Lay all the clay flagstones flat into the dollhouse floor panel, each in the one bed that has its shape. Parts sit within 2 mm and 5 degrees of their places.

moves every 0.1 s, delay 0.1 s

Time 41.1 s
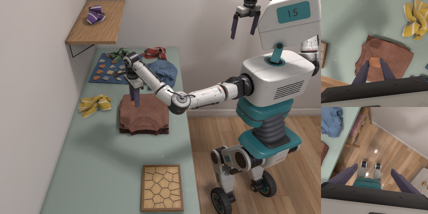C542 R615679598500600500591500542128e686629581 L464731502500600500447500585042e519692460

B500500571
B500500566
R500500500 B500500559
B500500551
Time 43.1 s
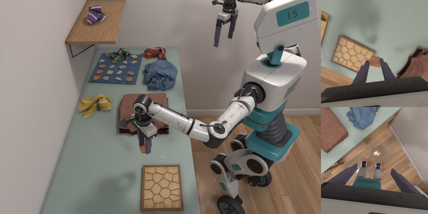C542 R586679580500600500570500571128e659629591 L480735433500600500442500582042e549690415

L500500500
hold
L501501499500501500500
L506503497500505500500
L511505494500510500500
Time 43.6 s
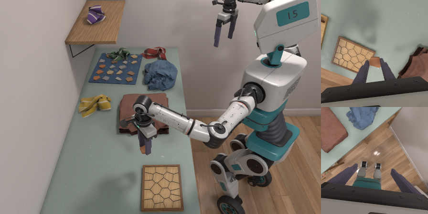C542 R586679580500600500570500571128e659629591 L480736433500600500444500583042e549690414

L513505492500518500500
L513506492501525500500
L513506492501531500500
L513506492500535500500
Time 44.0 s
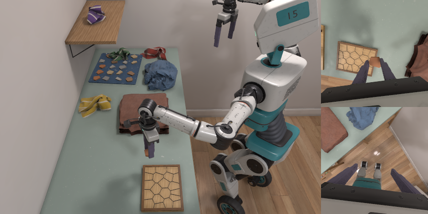C542 R586679580500600500570500571128e659629591 L485738430500600500468500595042e556687410

L513506492500536500500
L512506493500536499500
L512506493500537499500
L512506493500537500500e512502494
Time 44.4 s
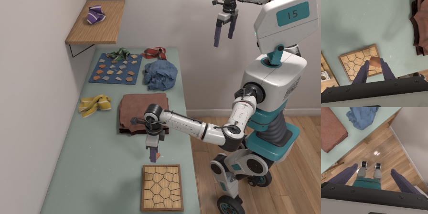C542 R586679580500600500570500571128e658629591 L491741427500600501521499598042e562686407

L511506493500536500500
L511506493500536500500
L512507493500537500500
L512508493500537500500
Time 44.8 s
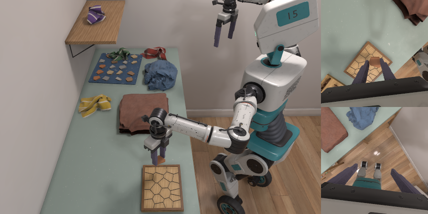C542 R586679580500600500570500571128e659629591 L496744424500600500569500572042e568686405

L512508493500537500500
L511509493500536500500
L511512493500535500500
L511514493500534500500e514507495
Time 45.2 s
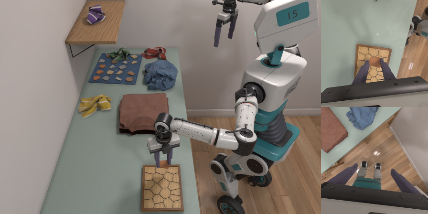C542 R586679580500600500570500571128e658629591 L501748421500600500597500524042e573686403

L511518494500529500500
L509522495500522500500
L506522497500513500500
L503519498
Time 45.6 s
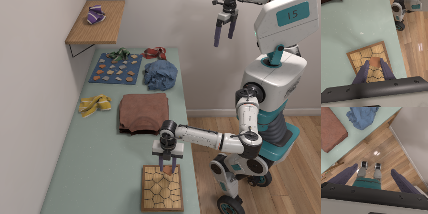C542 R586679580500600500570500571128e658629591 L505756418500600500598500481042e578688401

L501514499
L500508500
L499504500
hold
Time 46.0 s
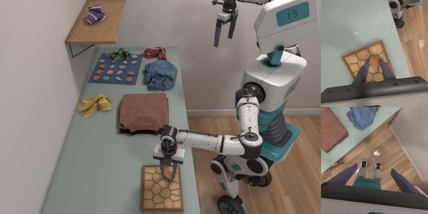C542 R586679580500600500570500571128e659629591 L506762417500600500597500477042e579689401

L500500500
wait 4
L500501501
L500501502500499500500
L500502501
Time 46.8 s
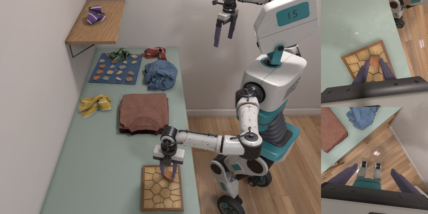C542 R586679580500600500570500571128e659629591 L506762418500600500597500477042e579689401

L500503500
L500505500
L500505500
L500504500
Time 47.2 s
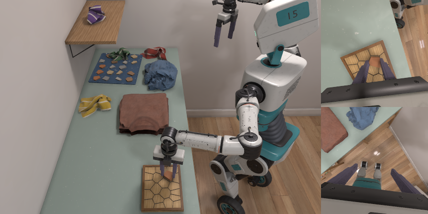C542 R586679580500600500570500571128e659629591 L506764418500600500598500478042e579689401

L500503500
L500503500
hold
hold
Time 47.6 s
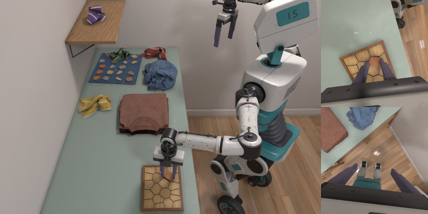C542 R586679580500600500570500571128e659629591 L506766418500600500598500478042e579689401

hold
hold
L500500500500500500510
L500500500500500500506
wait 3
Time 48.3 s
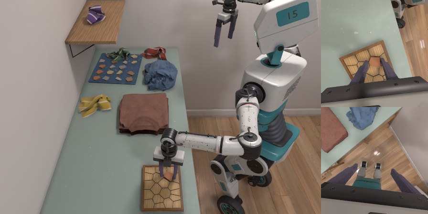C542 R586679580500600500570500571128e659629591 L506766418500600500598500478048e579689401

hold
L500495501
L500486502500498500500
L499479504501491500503
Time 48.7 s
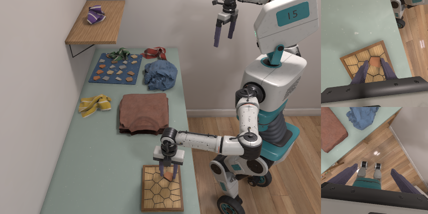C542 R586679580500600500570500571128e659629591 L506764418500600500598500478048e579689401

L497478507502481500500
L496480510502472500500
L495483513502466500500e496500501
L495485513503463500500
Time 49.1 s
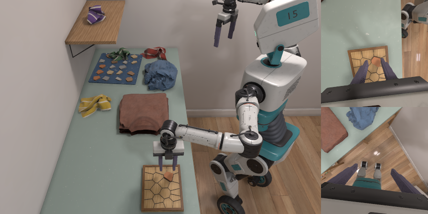C542 R586679580500600500570500571128e658629591 L505755422499600502599501511051e578688401

L495487513503462500500
L495488513503462501500
L495488513503462502500
L494488512502462502500
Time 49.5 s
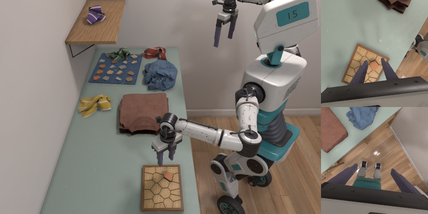C542 R586679580500600500570500571128e658630591 L503749427496600505577500563051e577687401

L494489512502463502500e498497501
L494489512502464502500e497499501
L494489512501465502500
L495489512501468502500
